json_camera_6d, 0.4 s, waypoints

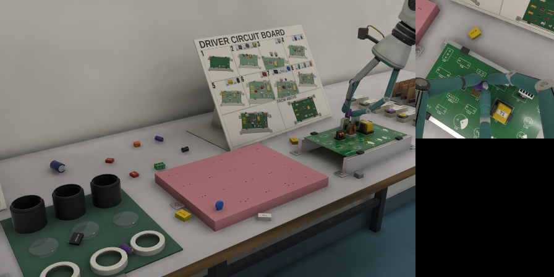R 356 -75 1100, -44 75 49, 77 4 63, 12, tips 0 -12 199, 9 5 199, -12 8 199. Base. Camera 457, 0 -92 -38
{"arm": {"position": [0.356, -0.075, 1.100], "rotation": [-0.455, -0.656, 0.602, 0.774, 0.042, 0.631], "gripper": 0.012, "thumb": [0.000, -0.012, 0.199], "index": [0.009, 0.005, 0.199], "middle": [-0.012, 0.008, 0.199]}, "base": [0.000, 0.000, 0.000]}

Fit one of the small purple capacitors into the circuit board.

{"arm": {"position": [0.447, -0.080, 1.117], "rotation": [-0.786, -0.608, 0.111, 0.506, -0.531, 0.680], "gripper": 0.009, "thumb": [0.000, -0.011, 0.200], "index": [0.009, 0.005, 0.199], "middle": [-0.011, 0.006, 0.199]}, "base": [0.000, 0.000, 0.000]}
